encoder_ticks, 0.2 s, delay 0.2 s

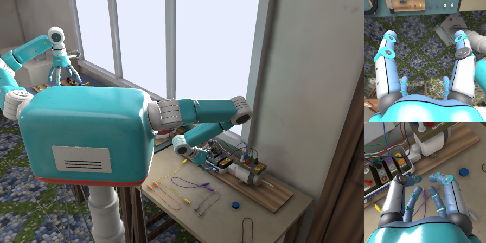R joints 52 73 -114 140 18 -105 -50, 228 -462 146, 28 -68 -68, -76 27 -59, 24, tips 0 -18 123, 19 0 123, 0 19 124, -19 0 123. L joints 79 62 -41 108 -76 115 -24, 406 259 474, 1 0 -100, 0 -100 0, 126, tips 0 73 123, 73 0 123, 0 -73 123, -73 0 123. Torso joints 568. Base. Camera -930 -368 1046, 86 4 -50, 5 -100 2
2644,2878,749,3642,2258,850,1480,24,0,-18,123,19,0,123,0,19,124,-19,0,123,2942,2756,1578,3276,1178,3360,1775,126,0,73,123,73,0,123,0,-73,123,-73,0,123,568,0,0,2048

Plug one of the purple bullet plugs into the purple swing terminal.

2675,2853,738,3648,2277,868,1388,24,0,-19,123,19,0,123,0,20,124,-19,0,123,2942,2756,1578,3276,1178,3360,1775,126,0,73,123,73,0,123,0,-73,123,-73,0,123,568,0,0,2048
